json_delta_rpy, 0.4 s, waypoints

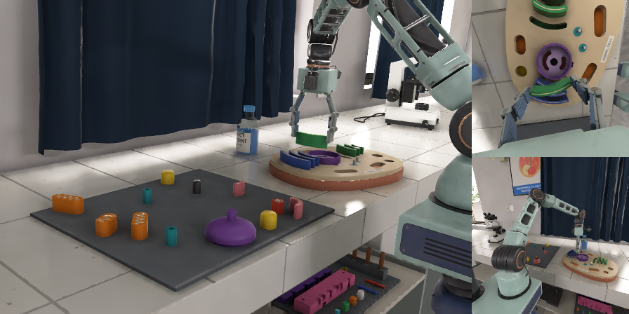R 525 -221 121, -1 0 -100, -99 -14 1, 95. Base. Camera -204 952 400, 63 -73 -25, -75 -66 5

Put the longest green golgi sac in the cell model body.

{"arm": {"position": {"x": -9.3, "y": -109.3, "z": -12.0}, "rotation": {"roll": -0.4, "pitch": 0.0, "yaw": -17.9}, "grip": 0.62}, "base": {"forward": -0.2, "left": 0.1, "turn_left": 0.0}}
